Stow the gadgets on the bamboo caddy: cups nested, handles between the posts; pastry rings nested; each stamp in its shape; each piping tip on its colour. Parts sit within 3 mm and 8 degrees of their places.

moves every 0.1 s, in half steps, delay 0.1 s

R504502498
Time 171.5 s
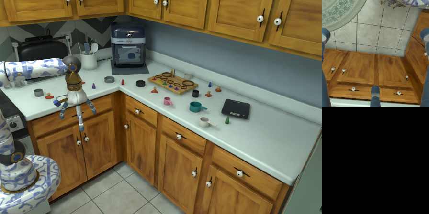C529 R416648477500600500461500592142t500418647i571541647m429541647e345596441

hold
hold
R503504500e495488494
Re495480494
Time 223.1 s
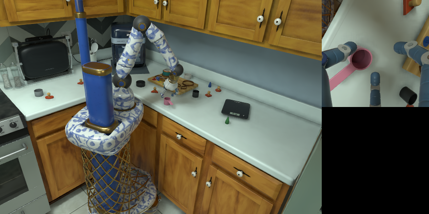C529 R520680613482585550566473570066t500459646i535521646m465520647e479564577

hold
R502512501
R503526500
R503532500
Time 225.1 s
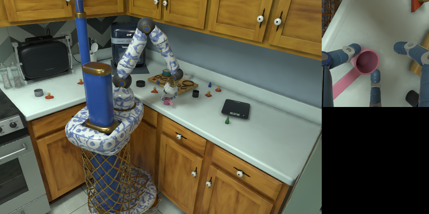C529 R520686612482585550567474570057t500466647i535521646m471517647e485566577

Rt500503500m504496499
R500498500t500503499m505494499
R500488500
R500476503
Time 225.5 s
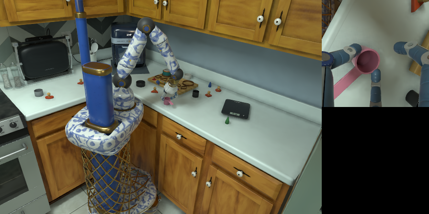C529 R520686612482585550567474570055t500466647i535521646m472517648e485566577

R500464517500498500500
R500454534500496500500
R501450556500494500500
R502452576500492500500
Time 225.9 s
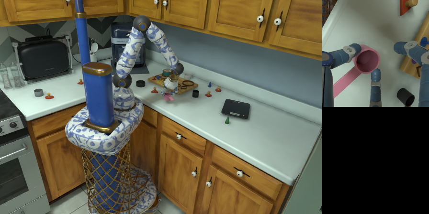C529 R521678617481585549566474571055t500466647i535521646m473517648e479564578

R501464593500490500500
R501476603502488501500
R502482606503488500500
R502484606503488500500
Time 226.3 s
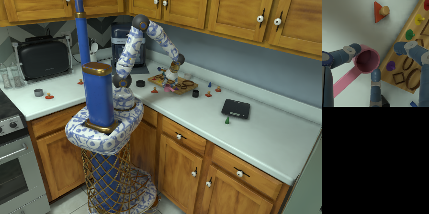C529 R521671637477585547560474576055t500466647i535521646m473517648e478563583

R501484607501490498500
R501484607501490498500
R502484608503490500500
R504484607503488500500
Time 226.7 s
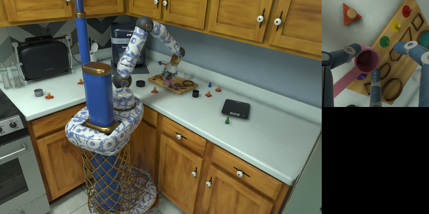C529 R521668659474585545553474580055t500466647i535521646m473517648e482566590

R504484607501490498500
R501484607501490498500
R501484607503490500500
R504484607503488500500
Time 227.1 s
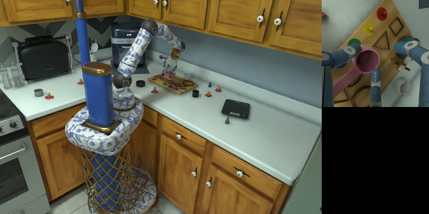C529 R521664681470585543547474585055t500466647i535521646m473517648e488572601

R505486608503490500500
R504486610501490498500
R504490607501490498500
R503496601503490500500
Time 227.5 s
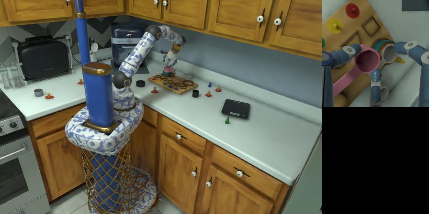C529 R521661704466585540539474588055t500466647i535521646m473517648e494582614

R502508588503492500500
R504518572503494500500
R503518550503496500500
R504514532503498500500
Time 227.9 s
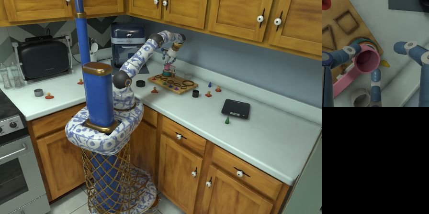C529 R521663721464585538534474591055t500466647i535521646m473517648e498597629

R501508518503498500500
R502506511
R501502506
R500502503
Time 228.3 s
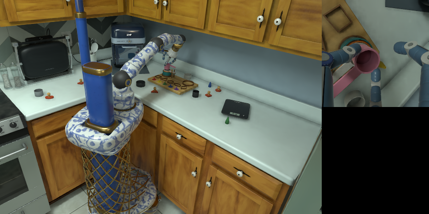C529 R522665725463585538533473591055t500466647i535521646m473517648e499604633

R500500503
hold
hold
hold
R500498500497500498500
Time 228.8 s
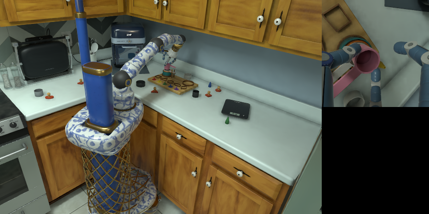C529 R522665725464585538533473591055t500466647i535521646m473517648e499605633

R500498500494502495500
R502498501493502492500
R502498501495502494500
R500502500495500496500
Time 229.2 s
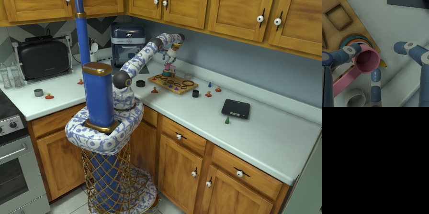C529 R522665725467588535532475591055t500466647i535521646m473517648e498605635

R500504500497500498500
R499504502
R500502500
R500502500
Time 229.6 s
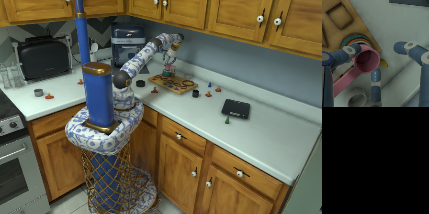C529 R522666725468589534532476592055t500466647i535521646m473517648e497606636

hold
hold
hold
R498500499
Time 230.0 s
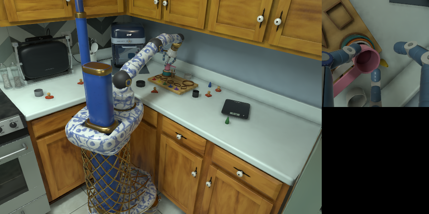C529 R522666725468589534532476592055t500466647i535521646m473517648e497606636

R498502499499500502500
R498504499
R500506500
R500508500
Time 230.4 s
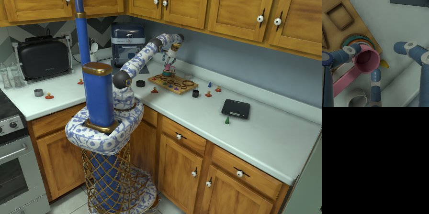C529 R522667725468589533532477592055t500466647i535521646m473517648e497606636

R500510500
R500516500
R500522497
R501526498
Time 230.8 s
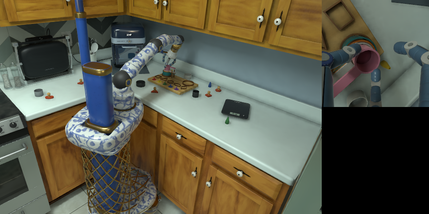C529 R522669725468589533532477592055t500466647i535521646m473517648e497607636

R503524500500502500500
R501520498
R500510500
R500502500
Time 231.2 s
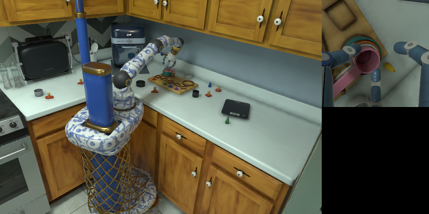C529 R522674725468589534533477592055t500466647i535521646m473517648e498607636

hold
hold
hold
Rt500494500m496503500
hold
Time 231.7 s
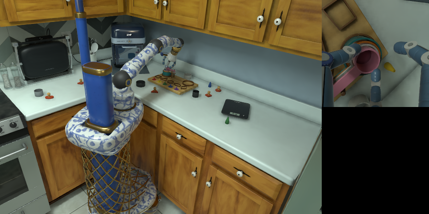C529 R522674725468589534533477592055t500466647i535521646m473517648e498608636

Rt500493500m495503500
Rt500494500m496502500
Rm497501499
Rt500498499m497501499
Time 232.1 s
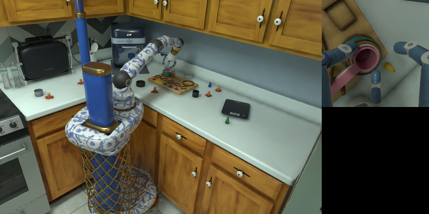C529 R522674725468589534533477592064t500458647i535521646m468520648e498608636

Rt500500499m497501499
Rm497501499
Rm497501499
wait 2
R501488498m501500500
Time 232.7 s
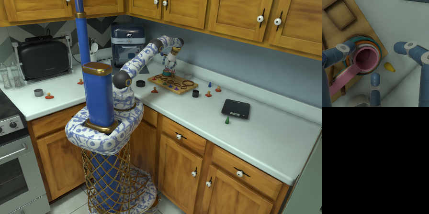C529 R522674725468589534533477592068t500457646i535521646m463521646e498608636

R501474496t500501500i501500500m501500500
R510470483498500499500
R519472467497502498500
R534480443492502494500t500501500
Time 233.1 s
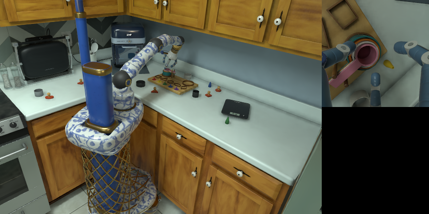C529 R523670723469589533533478592068t500457647i536521646m464521646e498606635

R545488422489504492500
R553500407487504491500
R555510404487504491500
R557516403486504492500
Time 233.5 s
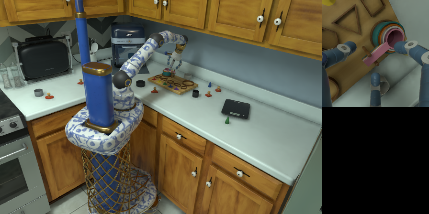C529 R533668706475593528535482592068t500458647i536521646m464521646e498596627

R558518404484504491500
R557518403485504489500
R555518404485504489500
R555518404487504491500
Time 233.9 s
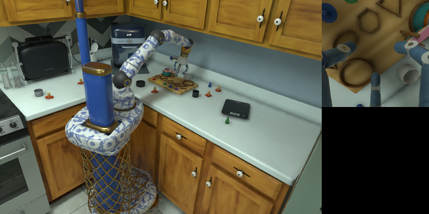C529 R545672686482596520537488592068t500458647i536521646m464521646e500590619

R557518405485504489500
R557518405485504489500
R558518404487506488500
R555520404488506489500
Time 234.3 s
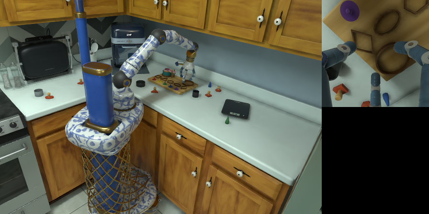C529 R557676665490599511539494592068t500458647i536521646m464521646e501587614

R554518406488504489500
R552516412487504491500
R547514423489504492500
R534512443490504493500
